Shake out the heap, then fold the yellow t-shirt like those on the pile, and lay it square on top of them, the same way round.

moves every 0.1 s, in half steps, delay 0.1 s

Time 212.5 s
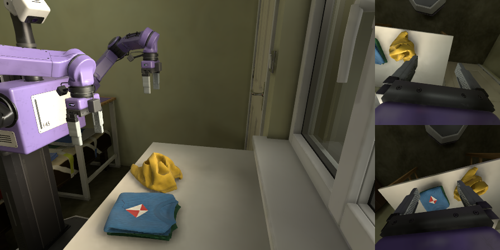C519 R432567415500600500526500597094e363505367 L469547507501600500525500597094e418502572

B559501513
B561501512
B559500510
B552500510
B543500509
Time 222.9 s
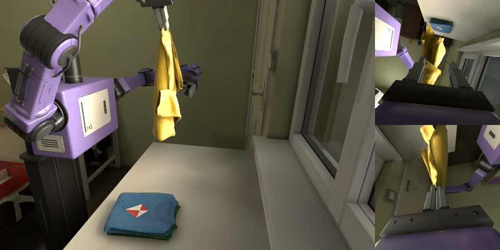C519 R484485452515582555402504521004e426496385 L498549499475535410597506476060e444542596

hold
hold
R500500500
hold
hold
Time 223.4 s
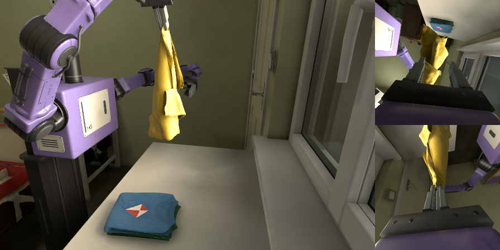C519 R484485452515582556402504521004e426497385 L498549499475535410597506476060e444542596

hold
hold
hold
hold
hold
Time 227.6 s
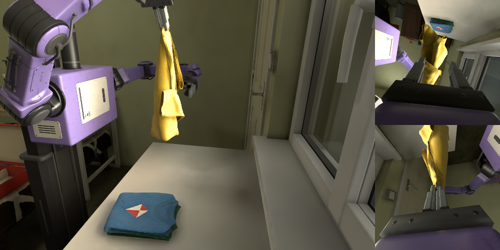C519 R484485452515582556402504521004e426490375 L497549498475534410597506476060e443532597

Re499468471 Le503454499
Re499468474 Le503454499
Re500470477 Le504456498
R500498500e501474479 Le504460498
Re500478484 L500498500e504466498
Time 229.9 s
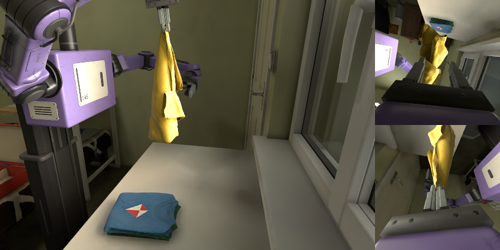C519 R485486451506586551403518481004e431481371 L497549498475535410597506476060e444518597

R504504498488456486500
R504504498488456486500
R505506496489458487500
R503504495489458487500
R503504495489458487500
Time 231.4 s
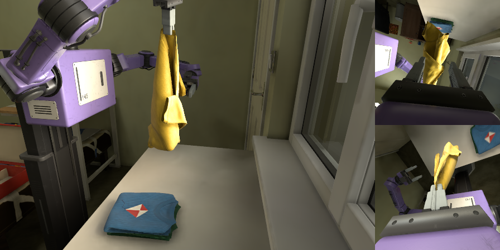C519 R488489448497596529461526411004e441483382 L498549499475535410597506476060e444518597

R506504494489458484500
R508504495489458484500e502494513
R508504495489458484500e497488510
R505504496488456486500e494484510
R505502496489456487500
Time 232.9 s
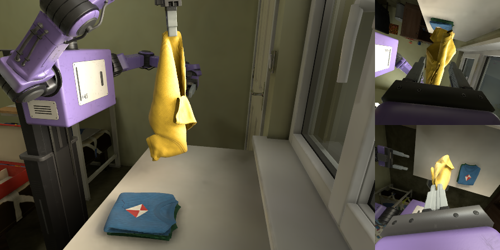C519 R491491447504599514523513404004e440479386 L498549498475535410597506476060e444518597

hold
hold
hold
hold
hold
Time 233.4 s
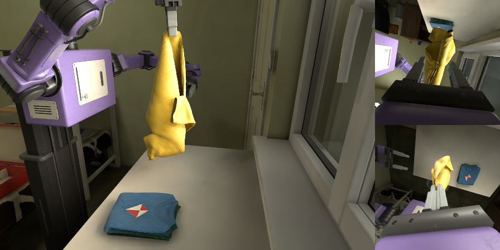C519 R491491447504599514523513404004e440479386 L498549498475535410597506476060e444518597

hold
hold
hold
hold
hold
hold
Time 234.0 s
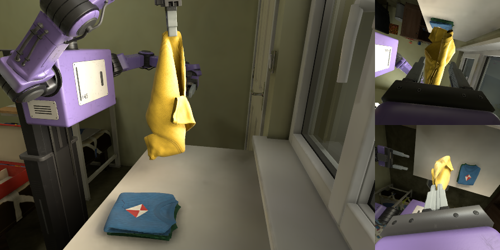C519 R491491447504599514523513404004e440479386 L498549498475535410597506476060e444518597

hold
hold
hold
hold
hold
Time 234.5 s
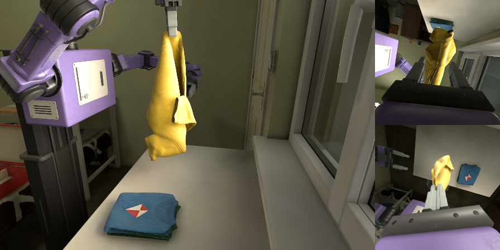C519 R491491447504599514523513404004e440479386 L498549498475535410597506476060e444518597

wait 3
L498494485500506500480
L497488466499514497500
L495480439499522497500
L495474418500530496500
L493470403500534496500
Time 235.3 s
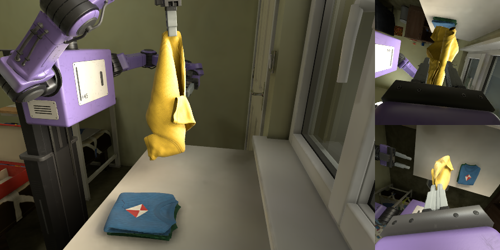C519 R491491447504599514523512404004e440479386 L497546491467535412594505466040e451514592

L493468398500536493500
L493468395500536493500
L492468400500536493500
L494472413499530495500
L495478430498524496500
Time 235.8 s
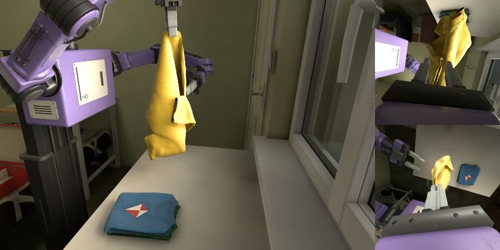C519 R491491447504599514523513404004e440479386 L496540471447537423583501444040e468508575

L496484456499514497500
hold
hold
hold
L500500500
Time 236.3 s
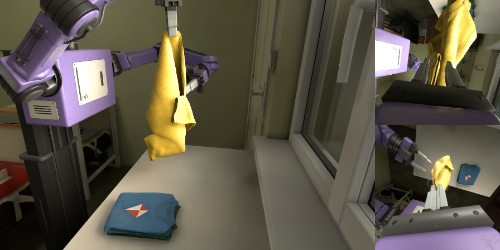C519 R491491447504599514523513404004e440479386 L495538466443537427579500439040e472506569

hold
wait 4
L492502498
L484506492
L473512486e500510504
L466516479
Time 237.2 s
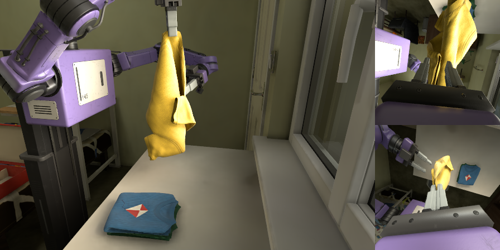C519 R491491447504599514523513404004e440479386 L494539465443537427579500439040e472507569

L464520474
L465522470
L472520469
L477516472
hold
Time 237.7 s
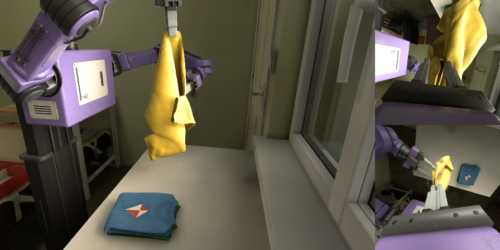C519 R491491447504599514523513404004e440479386 L488543460443537427579500439040e472508568

L492504490
hold
hold
hold
L500500500
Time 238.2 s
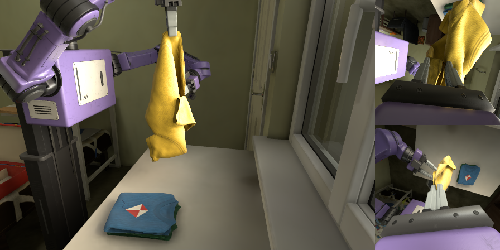C519 R491491447504599514523513404004e440479386 L486543458443537427579500439040e473508568

hold
hold
hold
hold
hold
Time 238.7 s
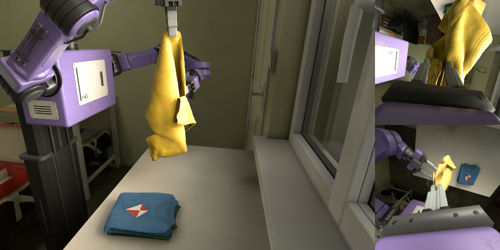C519 R491491447504599514523513404004e440479386 L486543458443537427579500439040e473508568

hold
hold
hold
hold
hold
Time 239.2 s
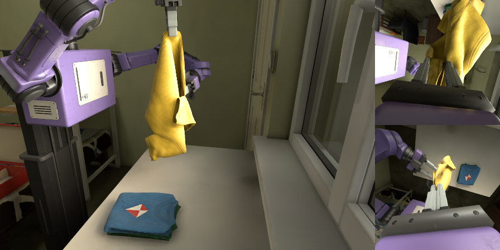C519 R491491447504599514523513404004e440479386 L486543458443537427579500439040e473508568

L497500501500504500500
L496502500500508500500
L493502500500514500500
L491504499500518500500
L488504500500522500500
L487504499500524500500
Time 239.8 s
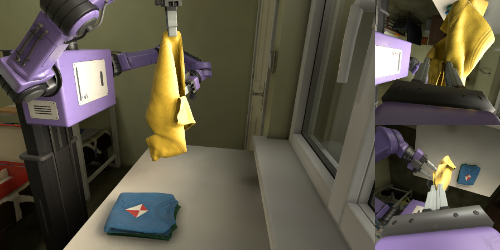C519 R491491447504599514523513404004e440479386 L485544458438537431574500433040e475509565

L486504501500524500500
L487502502500524500500
L490504501500520500500
L490502501500516500500
L493502500500510500500
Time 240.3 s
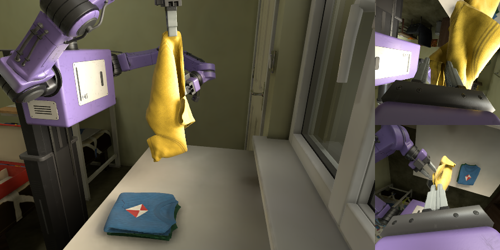C519 R491491447504599514523513404004e440479386 L483545458428537442563500422040e477509559

hold
hold
L500500500
hold
hold
hold
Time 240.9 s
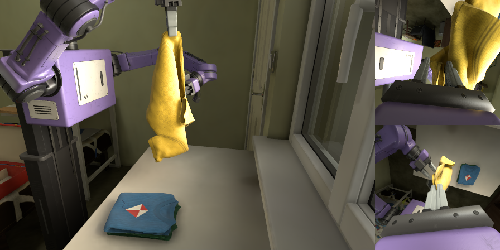C519 R491491447504599514523513404004e440479386 L483545458426537444561500420040e478509558

hold
hold
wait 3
L497500498500500500460
L493502496
L493504496
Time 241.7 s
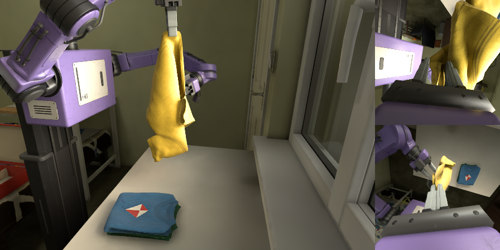C519 R491491447504599514523513404004e440479386 L482545458426537444561500420017e478509558

L493504496
hold
hold
hold
hold
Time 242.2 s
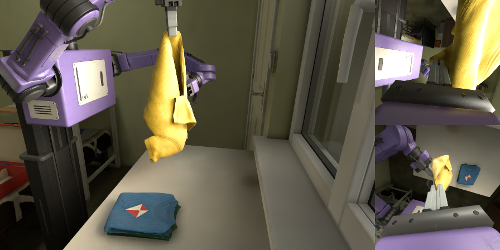C519 R491491447504599514523513404004e440479386 L481545458426537444561500420003e478509558

hold
R497500501500506500500 L500498504503498499500
R496502500501514503500 L502496513505496496500
R492504498501526505500 L502494524511492493500
R489506498503534507500 L501490533513488489500
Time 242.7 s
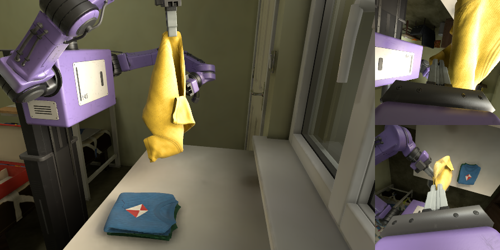C519 R490491446504599514519513403004e439479385 L482545459427539444562501421003e477508560

R489506498505540508500 L501488540516486489500
R488506497504544509500 L502486543518486490500
R488506497504544509500 L504484544518486490500
R488506497504544509500 L505482543518486490500
R489508498504544509500 L504480544519486488500
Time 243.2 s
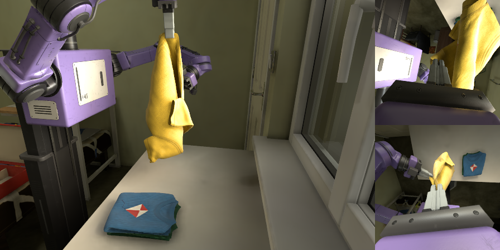C519 R488492446502599516491516402004e436476383 L482543467436550442569505428003e471502569

R489506498504546509500 L506478545519484488500
R488508497504546509500e487494487 L506474548519484488500
R488506497504546509500 L508474549519484488500
R488506497504544509500 L507470551518486490500
R490506497504544509500 L507468551518486490500
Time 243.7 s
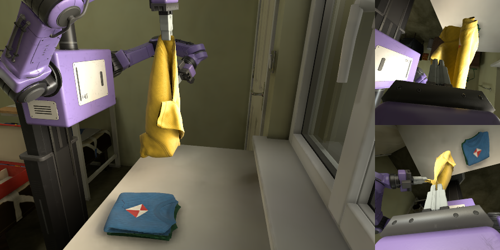C519 R486494446501598517460517410004e433475380 L483538476447562443577507437003e463498576

R490508497504544509500 L508464549518486490500
R489506498505544508500 L509462547519486488500
R488508497502544508500 L508460545519486488500
R488506497504546509500 L509460540519486488500
R488508497504546509500 L506456536518484490500
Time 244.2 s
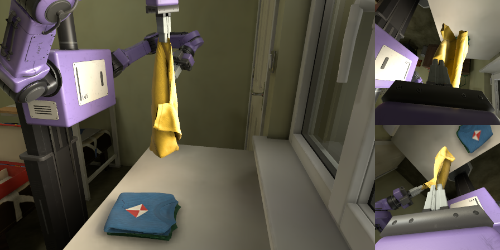C519 R484495445501598519434515426004e429473378 L485531486458573446583508445003e456494582

R488506497504544509500e482494487 L507452535518484490500
R488506497504544509500e484496488 L508450533518484490500
R490506497505544508500 L508448530519486488500
R490506497505544508500 L507446527519486488500
R489508498504544509500 L506446525519486488500e483474497
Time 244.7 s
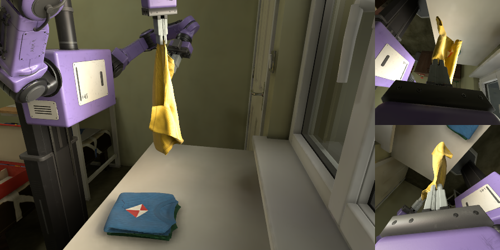C519 R482497445502598522414513451004e425471376 L487521492469582452589508456003e451489583

R488508497504544509500 L505448519518484490500e485474494
R488506497504544509500 L504450516518484490500e486472492
R489506496504546509500 L502454513518484490500
R489506496504546509500 L503454511519486488500
R488508497504546509500 L501456510519486488500
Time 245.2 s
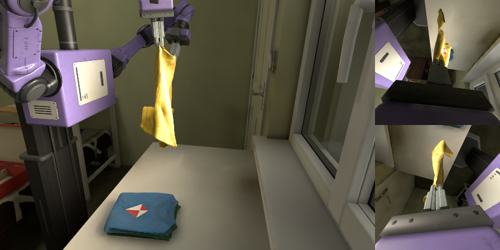C519 R480498444503597524402508479004e421469374 L488511496480589460594506466003e448483581

R489508498502544508500 L500456507519486488500
R489506498502544508500 L500458507519484488500
R489506498502542508500 L500460507518484490500e490472482
R490506497503538507500 L500466507515486490500e497482486
R492504498504530505500 L501472505511490493500e502490489
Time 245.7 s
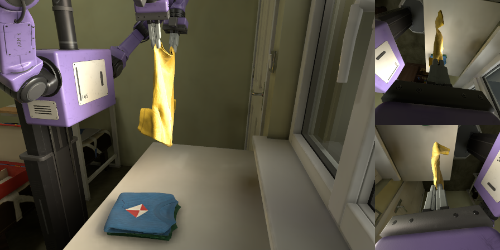C519 R478499444504597524400503507004e417467374 L488504498490595470597503475003e446477578

R497504498502520504500 L501482503508494495500
R498500499
hold
hold
hold
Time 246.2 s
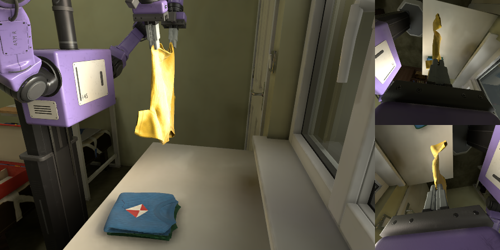C519 R477500443505597525402500521004e415466373 L488500498494597475598501480003e446476577

hold
L500500500
hold
hold
hold
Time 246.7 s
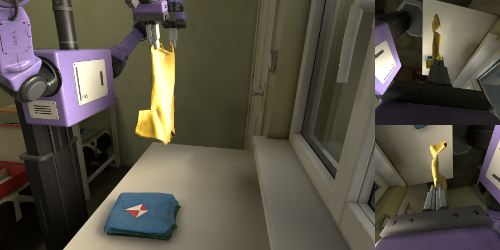C519 R477500443505597525402500521004e415466373 L488500498494597474598501480003e446476577

hold
hold
hold
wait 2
R503472495 L505470503
R509444489e502492515 L512442507
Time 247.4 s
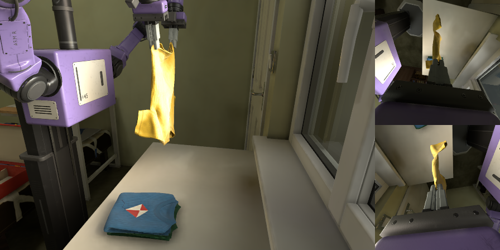C519 R477499443505597525402500520004e415466373 L488499498494597474598501480003e446476577

R516422489e505488526 L520422505
R517436491 L518436501
R497528498 L496528502
R469630505 L470630508
R476596505e492526455 L478596506e504548549
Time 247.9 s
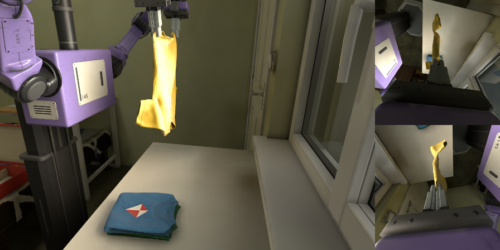C519 R478493442505597525402500521004e416465376 L490493499494597475598501480003e445472573

R508464498e504494512 L508464498e503486483
R518420497 L517420494
R494514499 L494514499
R476584502 L476584502
R497510501 L497510501
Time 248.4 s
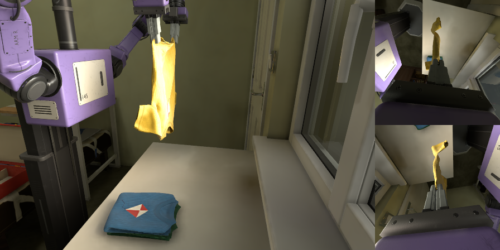C519 R476501442505597525402500521004e415467372 L488501499494597475598501480003e445477578

R522416499e507480535 L523418497e501462459
R507466500e504492512 L507466500e504486486
R476584505e497524466 L476582502e502544539
R469618505 L469616505
R485572502 L485570502
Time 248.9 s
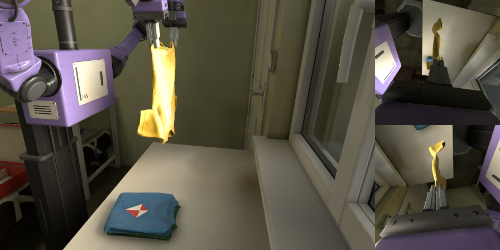C519 R475506442505597525402500521004e415469370 L487506500494597475598501480003e446479580

R504516500 L504516500
R511496497 L511496497
R509496496 L509496496
hold
L503500499
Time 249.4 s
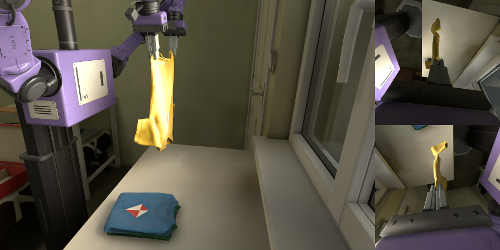C519 R476508442505597525402500520004e415469370 L488508499494597475598501480003e446480580

hold
hold
hold
hold
hold
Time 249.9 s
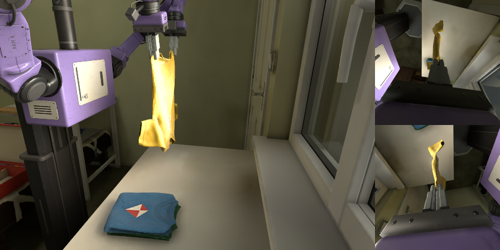C519 R476508442505597525402500520004e415469370 L488508499494597474598501480003e446480580

hold
hold
hold
hold
hold
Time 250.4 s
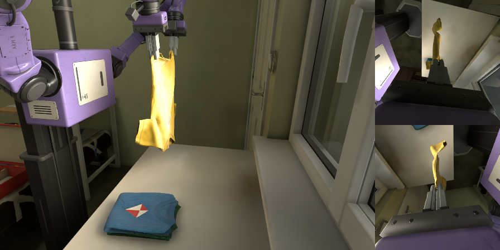C519 R476508442505597525402500520004e415469370 L488508499494597474598501480003e446480580

hold
hold
hold
hold
hold
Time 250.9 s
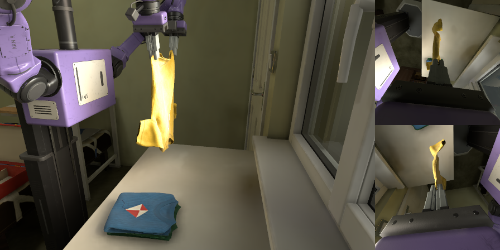C519 R476508442505597525402500520004e415469370 L488508499494597474598501480003e446480580

hold
hold
hold
hold
hold
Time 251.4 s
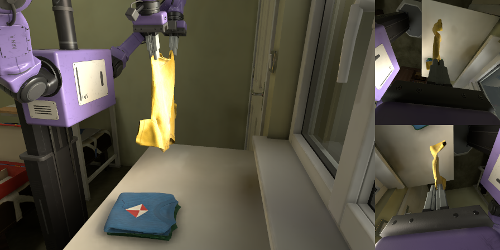C519 R476508442505597525402500520004e415469370 L488508499494597474598501480003e446480580

hold
hold
hold
hold
hold
hold
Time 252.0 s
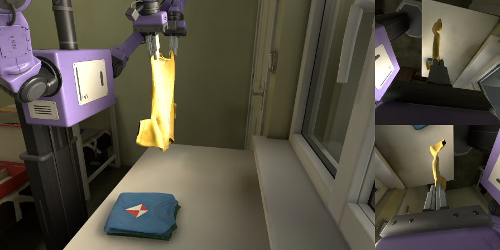C519 R476508442505597525402500520004e415469370 L488508499494597474598501480003e446480580

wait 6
R488502500 L488502500
R474506501 L474506501
R455510501 L454510503e489518522
R438516503 L438516503e490528529
R430520505 L430520505e490532532
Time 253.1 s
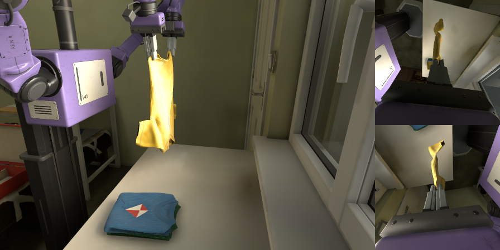C519 R472509442505597525402500521004e412469367 L484509500494596474598500480003e445482583

R429524506 L429524506e490536532
R429528509 L429526509e490538532
R429530509 L430530512e486538531
R426534511 L427534512e483540532
R422538514e479518473 L424538515e485546533
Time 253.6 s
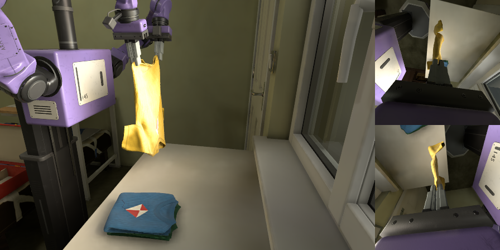C519 R458514444506597525402501521004e405471362 L470514501495596474598500480003e442489589

R425542516e490524473 L425542513e486548531
R433544514e495524476 L433544514
R455546508 L454546510
R479548504 L480548507
R511548497 L513548498
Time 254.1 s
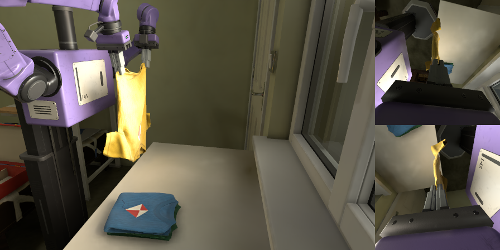C519 R446522446506597525402500521004e403474359 L457522503495596474598500480003e440497594

R537550492 L537550492
R557550487 L557550487
R565550485 L564550487
R565550485 L564550487
R561548488 L561548488
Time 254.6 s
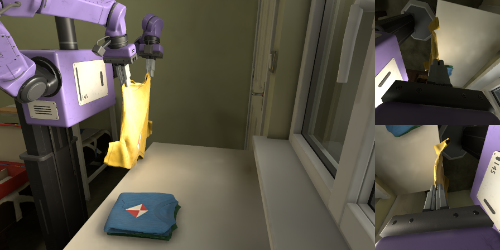C519 R452531445505597525402500520004e408477358 L464531502493597475598501480003e442499594

R559546487498500499500 L561546488501500498500
R561546488 L561546488
R562546486 L564546487
R562546486 L564546487501498498500
R559546487498502499500 L561546488
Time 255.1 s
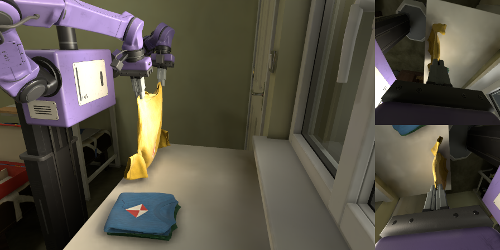C519 R465542442505597524402500520004e417480360 L477542499493597475598501479003e449499589

R559546487 L560546489
R558546488 L558546488501500498500
R558548488498500499500 L558548488
R558550488 L558550488
R557552487 L557552487501500498500
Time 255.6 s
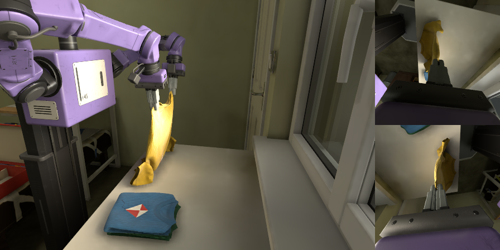C519 R477551440505597524402500520004e424484362 L489551497494597476598501480003e455499585

R555552486 L556552489
R554552488 L554552488
R554554488497500501500 L553552490501498498500
R553554490e538532514 L553554490
R553554490 L553556490
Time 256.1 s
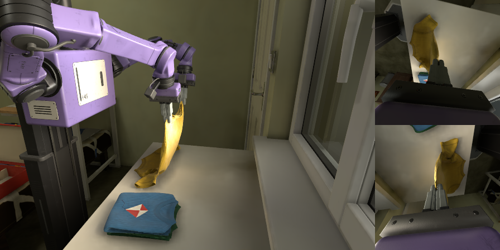C519 R488562437504597523402500520004e432488365 L500562495494597477598501480003e462500579

R551556489 L553556490501500498500
R551556489 L553554490
R551556489 L553554490
R551556489 L553556490501500498500e531522467
R551556489498502499500 L551556489e531526467
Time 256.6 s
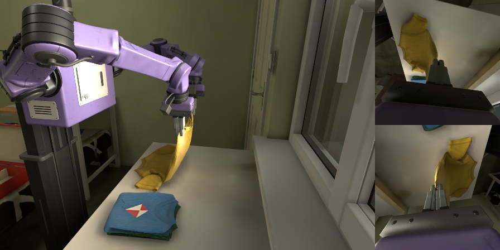C519 R499573435504597522402500520004e439495368 L511573493494597477598501480003e468503573

R551556489 L551556489e530526465
R551556489 L551556489501498498500e528526465
R551556489498500499500 L550556490e530530462
R551556489 L550556490
R550556490 L550558490501500498500
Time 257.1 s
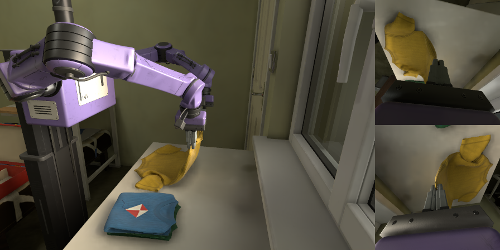C519 R509584433504598521402500520004e445503373 L521584491495597478598501480003e474509565

R550558490 L550558490
R550558490e527550528 L549558488501500498500
R549558488498500499500e526554530 L549556488
R549556488 L550556490
R548556489 L550556490
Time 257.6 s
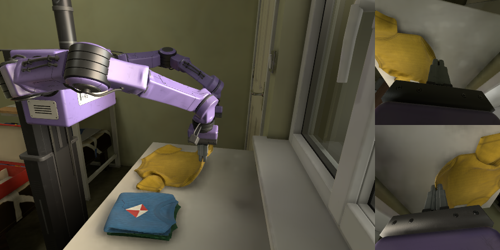C519 R519596431504598521402500520004e451513379 L531596488495598479598501480003e479516557

R550556490 L550556490
R550556490 L551556489
R553556490 L551556489501500498500
R554556488 L553556490
R553556490 L553554490
